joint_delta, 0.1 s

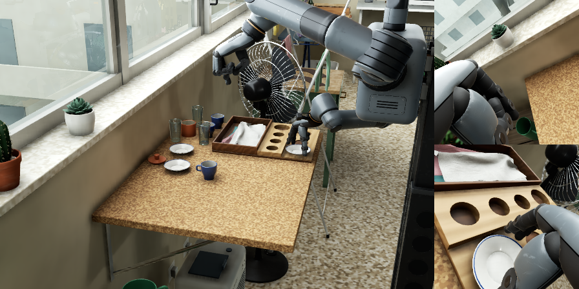R joints -22 24 -49 130 -38 -99 99, 328 -171 37, 9 5 -99, 57 -82 0, 96, tips 17 -12 122, 29 103 124, 6 106 125, -13 40 66. L joints 106 116 -84 122 -90 76 -134, 459 313 410, 1 0 -100, -96 -27 0, 0, tips 23 -44 81, 23 -47 124, 6 -44 75, -13 -40 67. Torso joints 791. Base. Camera 91 1618 794, 27 -88 -39, -96 -29 0

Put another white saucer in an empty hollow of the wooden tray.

R507481506526497470451499t500500500i500503499m500501500r500500500 L500501500500500499500500t500500500i500500500m500500501r500501501 B500500500
